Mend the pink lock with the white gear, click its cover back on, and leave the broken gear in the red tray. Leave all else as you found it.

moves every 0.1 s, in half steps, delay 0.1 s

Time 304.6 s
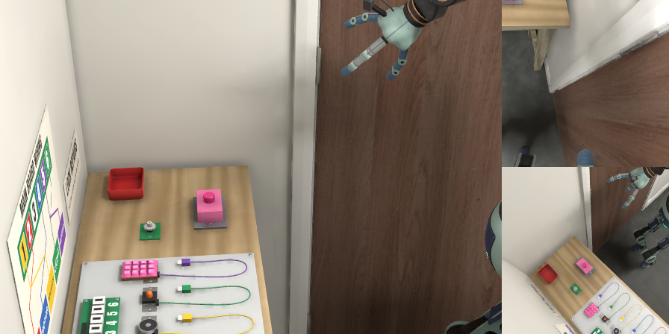C531 R554678660441573534550500587142t500418647i571541647m429541647e656594595

hold
B502502500
B506507500
B512513500
B518520500
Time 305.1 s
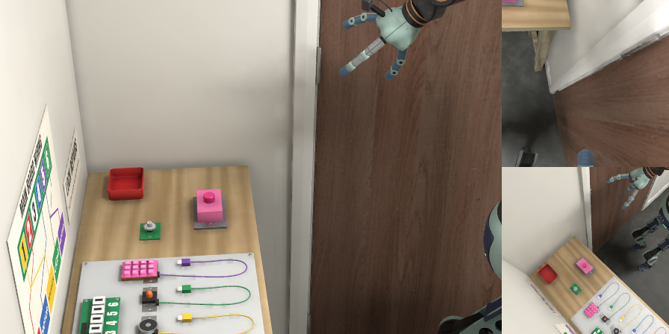C531 R551678658440573534550500587142t500418647i571541647m429541647e653594594

B523526500
B527529500
B530532500
B530534500
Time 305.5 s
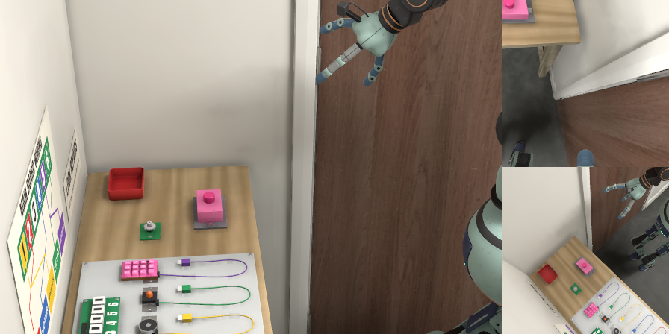C531 R538678651441573534550500587142t500418647i571541647m429541647e642594588

B530534500
B529533500
B526529500
B523525500
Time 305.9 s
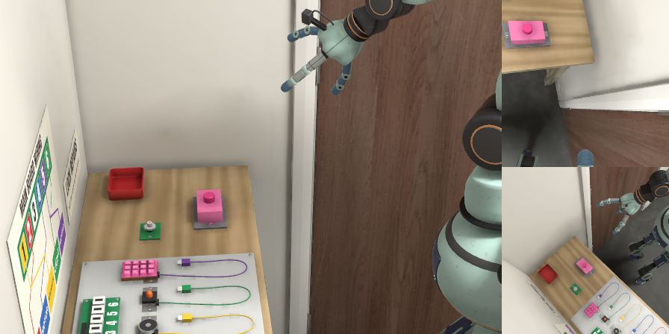C531 R519679640441573534550500587142t500418647i571541647m429541647e621594576

B518520500
B513514500
B506507500
hold
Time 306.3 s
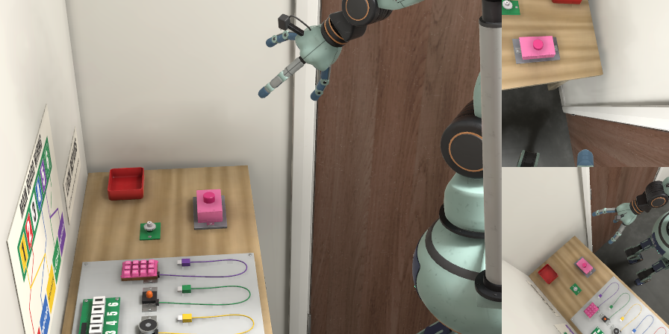C531 R511679635441573534550500587142t500418647i571541647m429541647e613594571

hold
hold
hold
hold
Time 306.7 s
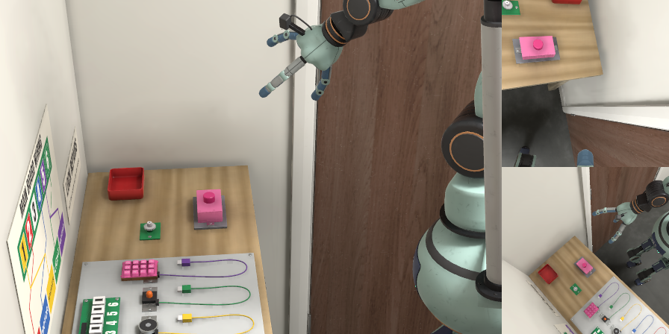C531 R512678636441573534550500587142t500418647i571541647m429541647e614594572

hold
hold
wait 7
R493512499506488494500t500512500i490494500m510494500
R483526497511474489500
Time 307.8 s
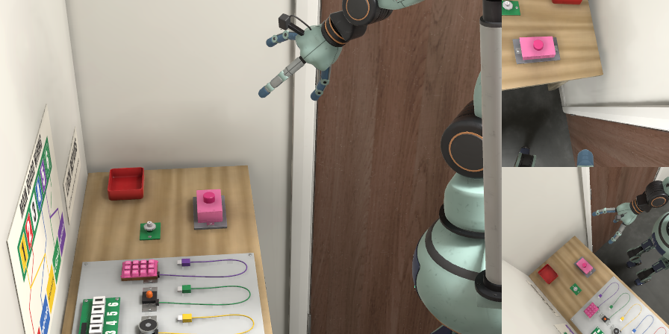C531 R511679636441573534549499587142t500418647i571541647m429541647e613594572

R477532497513468487500t500511500i491495500m509495500
R479530499514468489500t500507499i491495499m509495499
R480530497514468489500t500506500i491495500m509495500
R480530495513466487500t500505500i491495500m509495500
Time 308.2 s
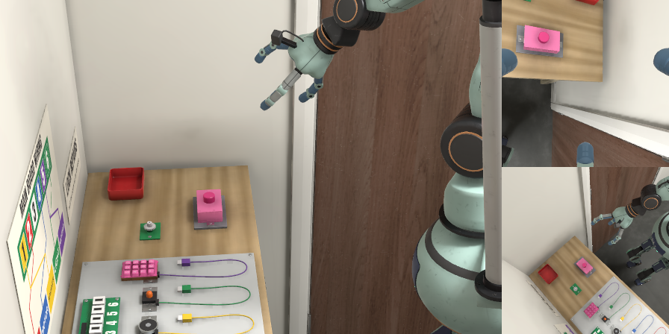C531 R507685635440575529530488595120t500432647i559534647m441534647e606593576

R479530496513466487500t500506500i490494500m510494500
R480530497513468487500t500507500i490494500m510494500
R479530496514468489500t500508500i490494500m510494500
R479530496514468489500t500508500i490494498m510494498
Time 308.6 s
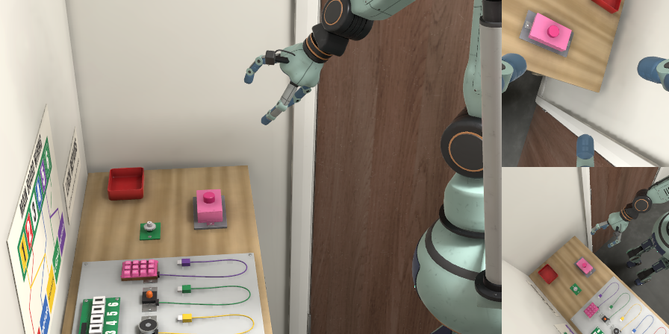C531 R503692634442578522504476597097t500440647i547527647m453527647e598592581

R480530497513468487500t500508500i490494494m510494494
R480530497513468487500t500508500i490494491m510494491
R479530496513468487500t500508500i489494488m511494488
R479530496514468489500t500511494i490494491m510494491
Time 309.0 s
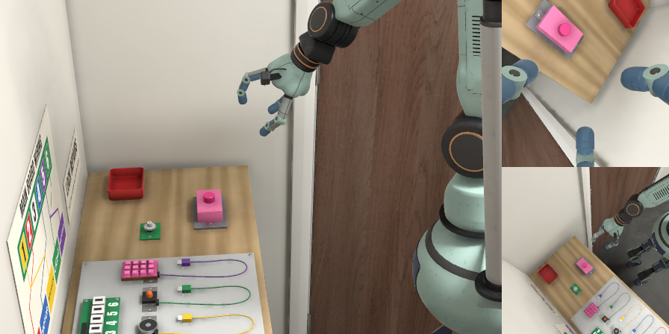C531 R498699633445582516475466591067t500451647i533519640m467519640e588593588

R479530496514466489500t500512491i496498495m504498495
R480528497513468487500t500512488i497499498m503499498
R477530497514468486500t500512491
R479530496514468489500t500511498i491495496m509495496
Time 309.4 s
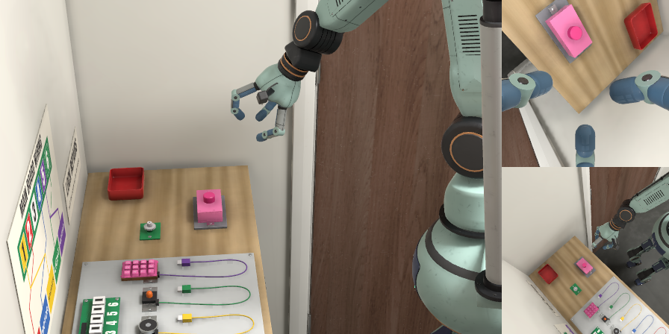C531 R493706633450586511450461578047t500466636i526515633m474515633e579595593

R479530496514468489500t500496504i499499500m501499500
R479530496513468487500t500497501
R477530497513468487500t500499496
R477530497514468489500t500504495
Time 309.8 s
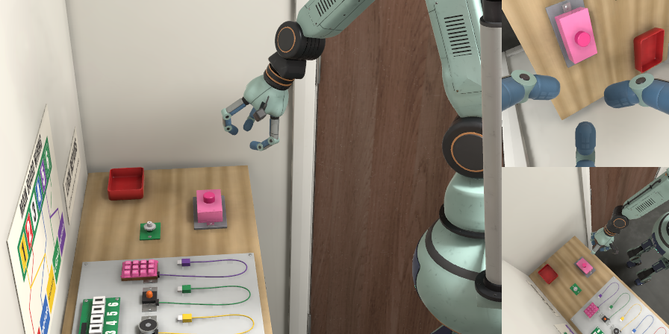C531 R489712632455589509432460561041t500467638i523513632m477513632e573597596

R479532496514468489500t500504497
R479532496513468487500t500505498i491495495m509495495
R479532496513468487500t500501500i501500500m499500500
R480532497514470489500i501501500m499501500
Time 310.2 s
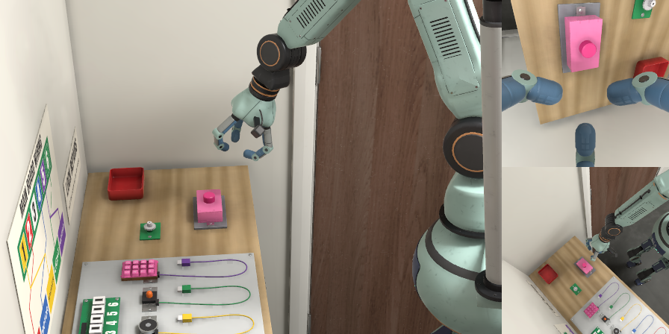C531 R484720631463592508414462535034t500473632i521512631m479512631e562602600

R480532497514468489500i504503502m496503502
R479532496513468487500
R480534497508474483500
R480536497503482480500
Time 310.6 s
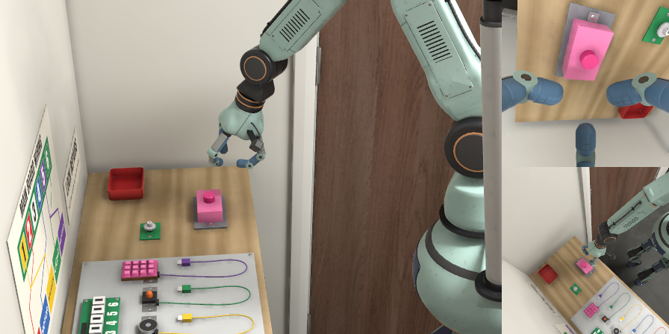C531 R480727630470595510405469510039t500472633i524514632m476514632e553607602

R477540497497490475500
R475546497491496469500
R477544497488500469500
R482538499490500473500
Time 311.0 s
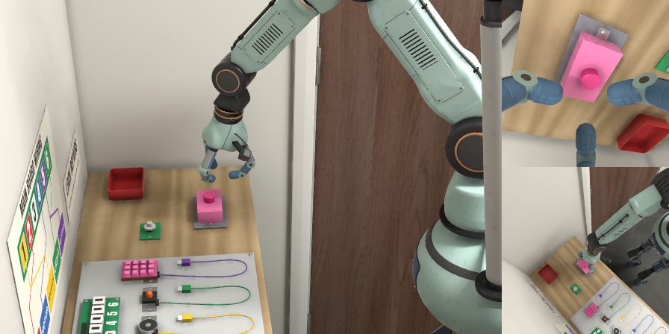C531 R476736629487599505401487503040t500472633i524514632m476514632e543614604

R490522499493500485500
hold
hold
R500500500
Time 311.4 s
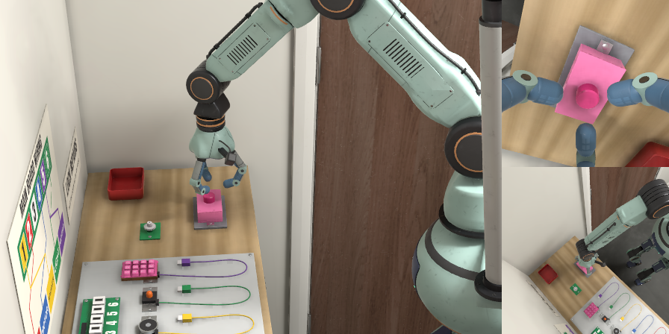C531 R474741629500600500400500504040t500472633i524514632m476514632e536621607

hold
R499502501
R499500501
R499500501
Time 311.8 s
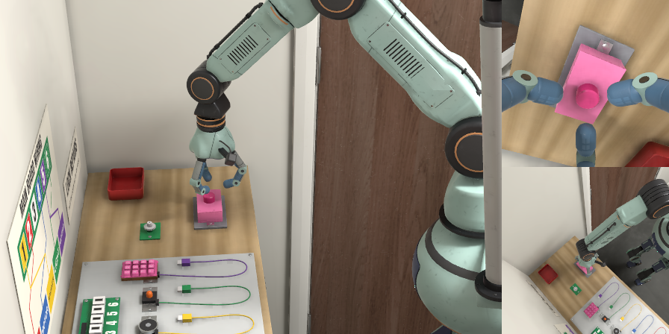C531 R474741629500600500400500504040t500472633i524514632m476514632e536622607

hold
hold
R493514510
R486530520
R485540521
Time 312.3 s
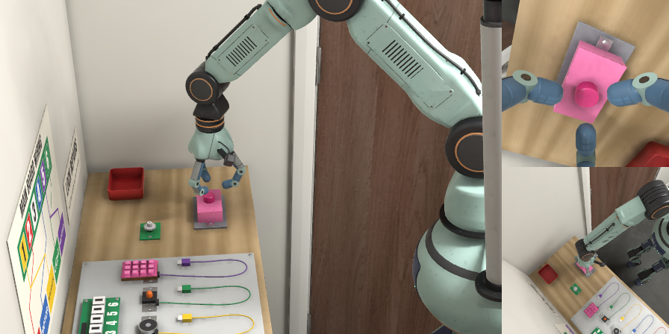C531 R472744631500600500400500504040t500472633i524514632m476514632e534625609

R487540516
R493536510
R497530506
R500518503
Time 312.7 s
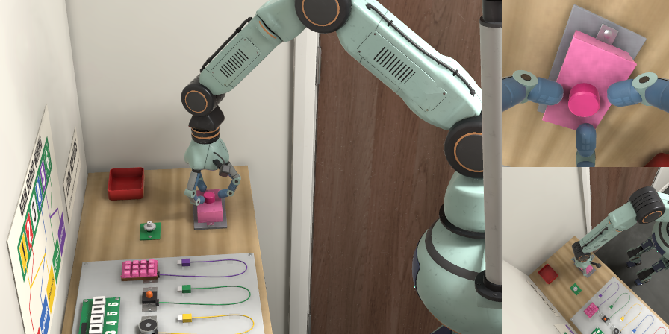C531 R470751634500600500400500504040t500472633i524514632m476514632e530629611

R500506500
hold
hold
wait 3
R503498500
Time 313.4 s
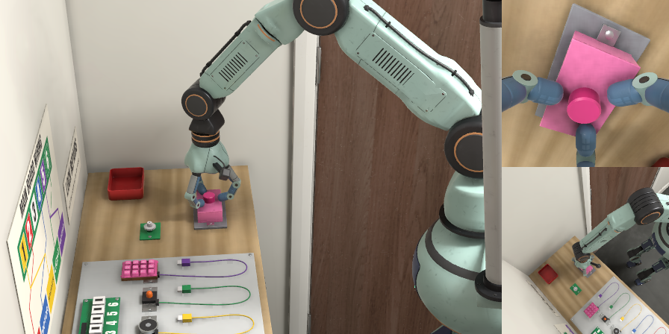C531 R470753634500600500400500504040t500472633i524514632m476514632e529631611

hold
hold
hold
Rt500506500i496497500m504497500
hold
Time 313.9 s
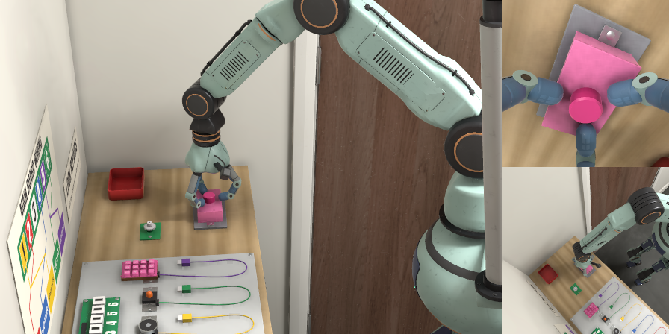C531 R470752634499600500400499504038t500473633i523514632m477514632e530630611

hold
Rt500503500i496498500m504498500
Rt500503500i496498500m504498500
Ri496498500m504498500
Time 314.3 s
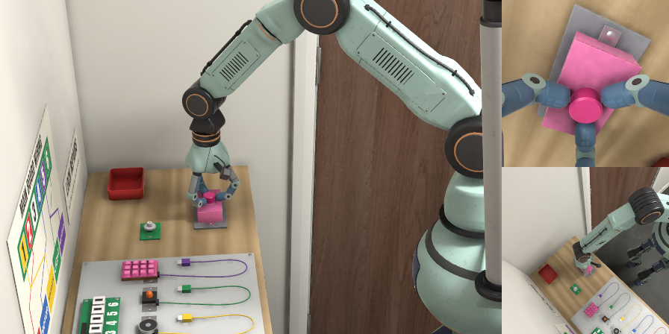C531 R470752634500600500400500504028t500478633i519511632m481511632e530630611

Rt500503500i496498500m504498500
Rt500499500i501500500m504498500
Rt500503498i495497497m504497497
Rt500511493i485491489m514492489
Rt500516489i479488483m519489483
